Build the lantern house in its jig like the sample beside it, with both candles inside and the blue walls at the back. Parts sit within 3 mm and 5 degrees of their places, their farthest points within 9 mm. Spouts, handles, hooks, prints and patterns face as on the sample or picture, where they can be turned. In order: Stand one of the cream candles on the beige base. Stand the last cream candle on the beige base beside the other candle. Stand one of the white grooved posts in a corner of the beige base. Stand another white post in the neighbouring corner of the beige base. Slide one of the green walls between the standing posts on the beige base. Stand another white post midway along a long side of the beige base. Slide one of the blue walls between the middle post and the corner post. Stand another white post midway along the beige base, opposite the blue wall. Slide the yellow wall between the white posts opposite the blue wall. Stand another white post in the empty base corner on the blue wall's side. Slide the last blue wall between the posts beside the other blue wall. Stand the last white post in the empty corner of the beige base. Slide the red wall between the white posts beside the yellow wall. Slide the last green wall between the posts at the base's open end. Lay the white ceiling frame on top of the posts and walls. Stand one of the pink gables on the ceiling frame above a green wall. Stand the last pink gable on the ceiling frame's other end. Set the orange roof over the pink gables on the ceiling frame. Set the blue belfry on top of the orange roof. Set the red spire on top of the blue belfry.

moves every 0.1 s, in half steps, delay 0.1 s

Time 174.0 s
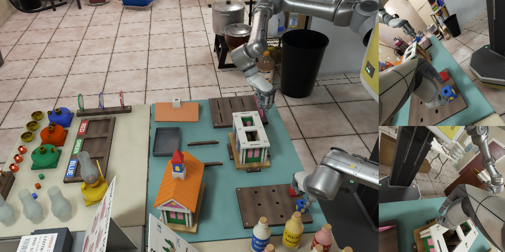C539 R568706533500600491576494436003t516536634i517564635m507547580r489543571e588627622 L585726428500600500506500400022t514476634i516423635m507453580r489456571e657652361

R511510565502462495500e502512504
R510512563502462495500e500506500
R512516562502462495500
R512520562505464496500
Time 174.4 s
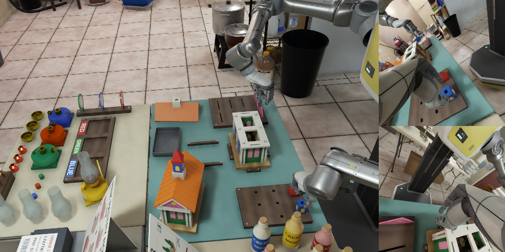C539 R571708546506599492591491458003t516536634i517564635m507547580r489543571e589629624 L585726428500600500506500400022t514476634i516423635m507453580r489456571e657651361

R512524562505462496500
R510528559505462496500
R508536553505462496500
R508546544504462498500e492526486
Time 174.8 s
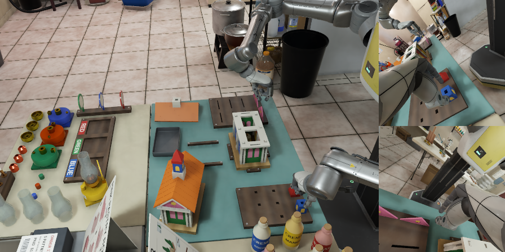C539 R573715559511599497599489487003t516536634i517564635m507547580r489543571e589633624 L585726428500600500506500400022t514476634i516423635m507453580r489456571e657652362

R507546532504466498500e489526481
R504542520504472498500e488526477
R503538512504480498500t500503500i500498500e488524477
R502536505t501505500i501496500e493524484
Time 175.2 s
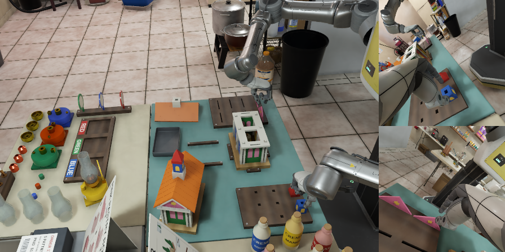C539 R574725563513599500599487505001t516538634i517564635m507547580r489543571e587638620 L585726428500600500506500400022t514476634i516423635m507453580r489456571e657651362

R503534501t501505500e494522487
R503532501t501505500i501496500
R503524501t501504500i500496500
R501508502t501504500i500496500
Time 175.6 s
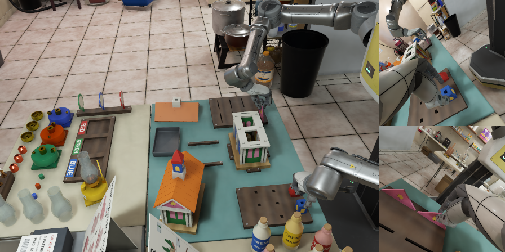C539 R574730563513599501599487505000t517542634i518560636m507547580r489543571e586642618 L585726428500600500506500400022t514476634i516423635m507453580r489456571e657652361

Rt501513495i502487495m500500498r500500499
Rt503528486i506471485m500500496r500500497
Rt506541474i509460472
Rt505540475i509461473m500500497r500500497
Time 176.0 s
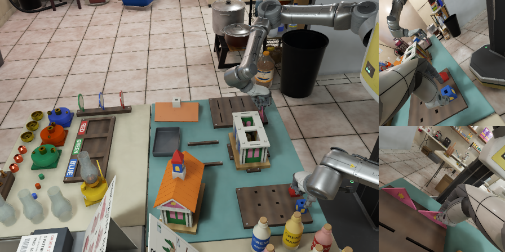C539 R573730563512599501599488505000t518545633i518558635m507547577r489543569e586642618 L585726428500600500506500400022t514476634i516423635m507453580r489456571e657652361

Rt505541476i509460474m500500497r500500497
R503490501t505539477m500500497r500500497
R503480501t505539477i509459473m500500497r500500497
R501474502500506500500t505539477m500500497r500501497
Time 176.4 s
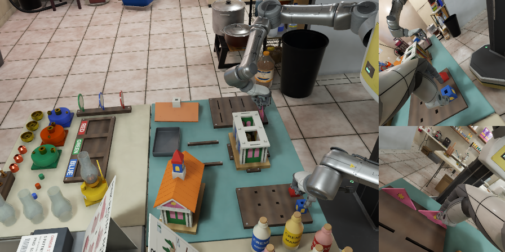C539 R574729563512599501599488505000t518546633i518559635m507547574r489544565e586641619 L585726428500600500506500400022t514476634i516423635m507453580r489456571e657652361

R501472502500516500500t505539477m500500497r500501497
R500466500500526500500t505539477m500500497r500501497
R499458498500534500500t504538477m500500497
R496452495498538501500t504538477m500501497r500501498
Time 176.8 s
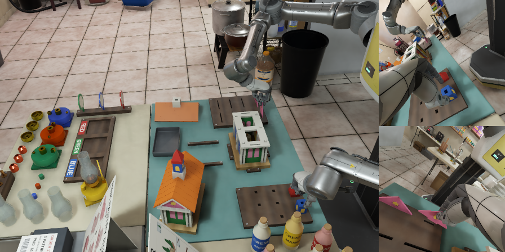C539 R573722562512599499599488488000t518546633i518559635m507547570r489545562e589637623 L585726428500600500506500400022t514476634i516423635m507453580r489456571e657652361

R494452492498538501500t504538477e514470522 Le495504502
R491454489499538498500t504538477m500501499r500502499e510472518
R486456484499540498500t504538477e508476514
R485460480500540500500t504538477
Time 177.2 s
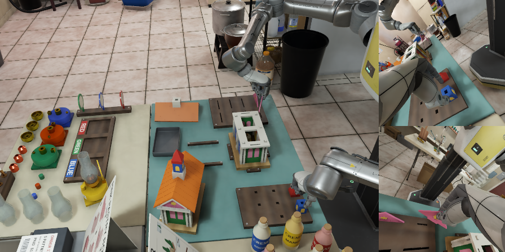C539 R570711559511599495589488457000t518546633i518559635m507549568r489547560e592631628 L585726428500600500506500400022t514476634i516423635m507453580r489456571e657651362

R483462477498538501500t504538477
R482464475498538501500t504538477
R479468472498540501500t504538477
R478472470498540501500t504538477
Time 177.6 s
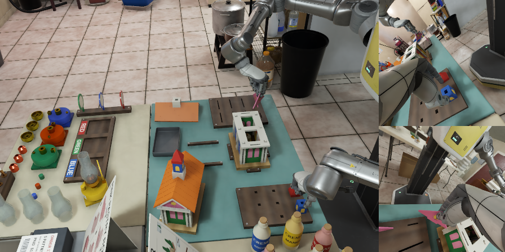C539 R566704553509599492574488433000t518546633i518559635m507549568r489547560e594627631 L585726428500600500506500400022t514476634i516423635m507453580r489456571e657651362

R477476468500540500500t504538477i509458472e503482501
R477480467500538500500t504538477e498480495
R476480465498538501500t504538477
R476482465498540501500t504538478
